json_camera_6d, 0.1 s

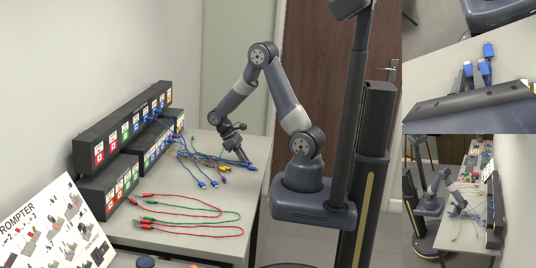R 188 112 1897, 53 83 14, -26 32 -91, 19. Base. Camera 758, 3 -94 -34
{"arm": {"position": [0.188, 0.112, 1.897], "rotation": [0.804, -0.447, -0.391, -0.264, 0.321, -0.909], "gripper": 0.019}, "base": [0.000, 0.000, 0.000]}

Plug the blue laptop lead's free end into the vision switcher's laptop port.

{"arm": {"position": [0.189, 0.111, 1.897], "rotation": [0.811, -0.437, -0.390, -0.264, 0.322, -0.909], "gripper": 0.000}, "base": [0.000, 0.000, 0.000]}
